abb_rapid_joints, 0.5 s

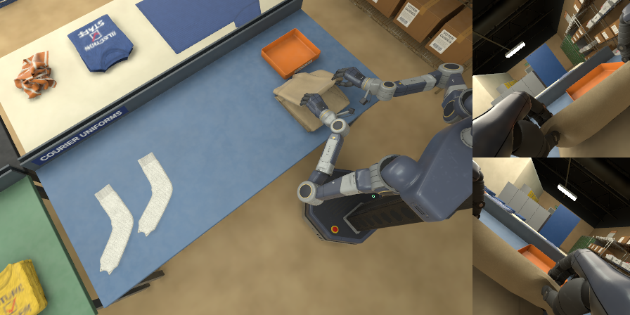R joints 54 65 -105 115 -8 -56 81, 544 -111 922, 55 12 -82, 81 13 57, 2, tips 20 45 121, 21 64 127, 3 60 126, -13 55 122, -27 56 109. L joints 49 42 -92 115 -13 -62 60, 539 82 923, 56 -9 -83, -82 9 -56, 3, tips 16 -43 122, 19 -62 126, 4 -61 126, -13 -55 122, -28 -55 109. Torso joints 532. Base. Camera 206 752 2016, 27 -19 -94, -60 -80 -1
T_ROB_R: MoveAbsJ [54.3,64.8,-104.9,115.1,-7.8,-55.6,80.6], vmax, fine, tool0;
T_ROB_R: g_MoveTo 1.8;
T_ROB_R: Set_thumb [20.1,45.0,120.7];
T_ROB_R: Set_index [21.1,63.7,126.7];
T_ROB_R: Set_middle [3.4,60.0,125.7];
T_ROB_R: Set_ring [-12.9,54.9,121.9];
T_ROB_R: Set_little [-27.2,56.0,109.5];
T_ROB_L: MoveAbsJ [49.2,42.3,-92.0,114.6,-12.9,-61.8,60.0], vmax, fine, tool0;
T_ROB_L: g_MoveTo 3.2;
T_ROB_L: Set_thumb [16.1,-43.1,122.0];
T_ROB_L: Set_index [19.5,-61.9,126.0];
T_ROB_L: Set_middle [3.9,-60.7,125.9];
T_ROB_L: Set_ring [-12.7,-55.0,122.1];
T_ROB_L: Set_little [-28.0,-55.0,109.3];
Set_torso [531.5];
Set_base [0.0,0.0,0.0];

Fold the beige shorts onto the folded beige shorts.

T_ROB_R: MoveAbsJ [59.9,58.9,-112.3,117.6,-20.1,-55.0,83.6], vmax, fine, tool0;
T_ROB_R: g_MoveTo 0.0;
T_ROB_R: Set_thumb [20.0,67.9,108.6];
T_ROB_R: Set_index [19.9,39.7,117.4];
T_ROB_R: Set_middle [4.3,50.0,120.6];
T_ROB_R: Set_ring [-12.6,54.3,122.1];
T_ROB_R: Set_little [-27.2,55.2,109.4];
T_ROB_L: MoveAbsJ [58.5,36.6,-103.6,116.7,-24.8,-58.0,63.8], vmax, fine, tool0;
T_ROB_L: g_MoveTo 0.0;
T_ROB_L: Set_thumb [19.6,-70.2,107.5];
T_ROB_L: Set_index [20.4,-40.5,117.7];
T_ROB_L: Set_middle [4.9,-49.7,120.9];
T_ROB_L: Set_ring [-12.1,-53.8,122.0];
T_ROB_L: Set_little [-28.0,-54.9,109.3];
